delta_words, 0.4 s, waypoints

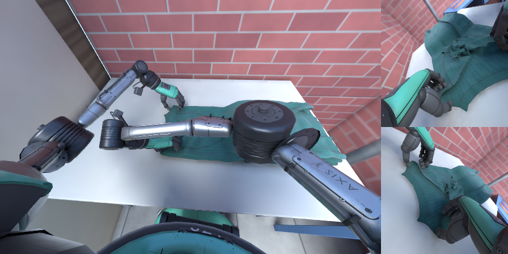R -108 447 244, 4 100 2, 86 -4 51, 38, tips 15 22 124, 21 74 125, 4 75 125, -13 76 122, -27 78 109. L -95 445 456, 5 100 0, -100 5 6, 37, tips 15 -22 124, 21 -73 125, 4 -75 125, -13 -76 122, -27 -78 109. Base. Head 10 45. Camera 1273, -2 80 60, 100 2 0

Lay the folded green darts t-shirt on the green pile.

R right 2 down 6 away 2 open 4t500496500i500501500m500500500r500500500l500500500 L right 4 down 7 near 1 tipaway 0 open 5t500504500i500497501m500500501r500500500l500500500 B500500500
